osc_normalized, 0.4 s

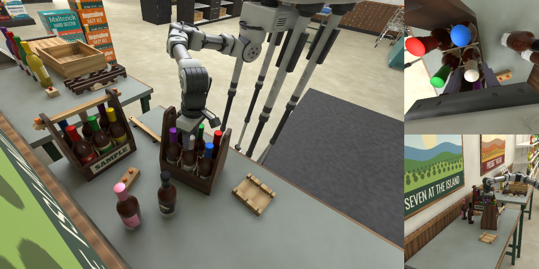R 725 296 219, 0 0 -100, 86 51 0, 46. Base. Camera 954 661 667, -43 -58 -69, -84 53 9

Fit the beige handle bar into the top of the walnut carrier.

[-0.001, -0.001, 0.074, 0.000, 0.000, 0.000, 0.16, 0.000, 0.000, 0.000]
